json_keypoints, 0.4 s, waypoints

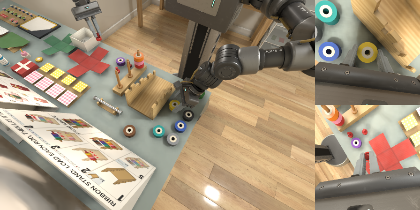R 506 -308 982, 12 44 -89, 97 -26 0, 11. L 545 168 859, 28 -36 -89, -79 -61 0, 48. Camera 903 304 1437, -45 -29 -84, -58 81 3
{"right": {"points": [491.8, -361.2, 1089.0, 491.2, -304.1, 982.4, 520.8, -312.0, 982.4]}, "left": {"points": [512.0, 211.6, 965.5, 518.5, 147.8, 858.6, 572.2, 189.1, 858.7]}}

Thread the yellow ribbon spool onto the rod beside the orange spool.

{"right": {"points": [491.2, -361.7, 1089.1, 495.8, -306.0, 982.5, 515.1, -311.1, 982.5]}, "left": {"points": [499.1, 175.1, 1063.6, 509.3, 114.5, 956.5, 555.3, 149.9, 956.6]}}
